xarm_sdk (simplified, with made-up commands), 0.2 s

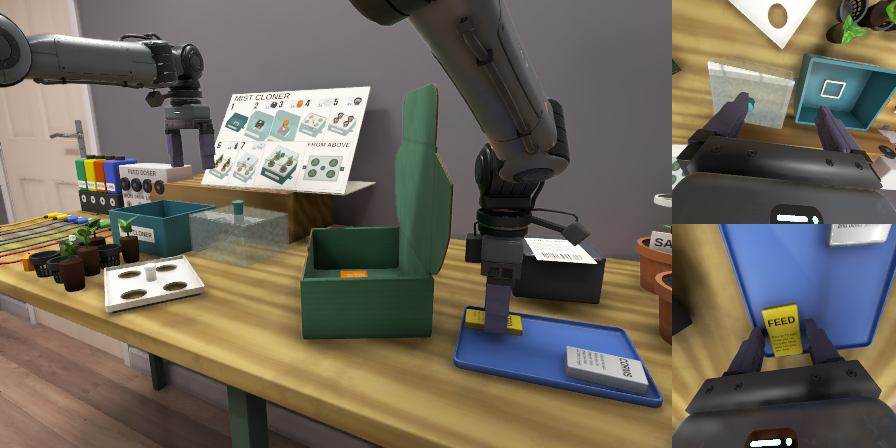R 409 -362 24, 0 0 -100, -98 -20 0, 58. L 428 296 215, 0 0 -100, 0 100 0, 94. Base. Camera -164 -453 294, 82 52 -24, 53 -85 -2
right.set_servo_cartesian([408.8, -361.9, 23.5, -179.8, -0.2, -78.3])
right.set_gripper_position(529)
left.set_servo_cartesian([428.2, 296.5, 214.7, -180.0, 0.0, -180.0])
left.set_gripper_position(850)
base.move(0.0, 0.0, 0.0)

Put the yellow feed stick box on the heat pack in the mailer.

right.set_servo_cartesian([409.1, -361.0, 23.4, -179.8, -0.1, -78.3])
right.set_gripper_position(374)
left.set_servo_cartesian([428.2, 296.6, 214.8, -180.0, 0.0, -180.0])
base.move(0.0, 0.2, 0.0)
